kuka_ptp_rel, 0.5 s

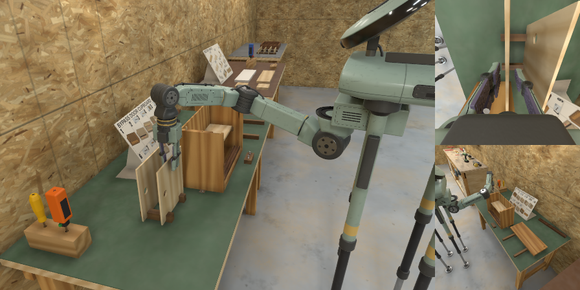R joints 7 106 -79 78 102 -103 -29, 711 316 209, 3 0 -100, 98 21 3, 29. Torso joints 602. Base. Camera 125 1040 731, 43 -79 -45, -88 -47 -2

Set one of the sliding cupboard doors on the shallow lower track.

PTP_REL {A1 -0.04, A2 -0.19, A3 0.16, A4 -0.32, A5 0.21, A6 -0.11, A7 -0.23}
GRIP(0.0)
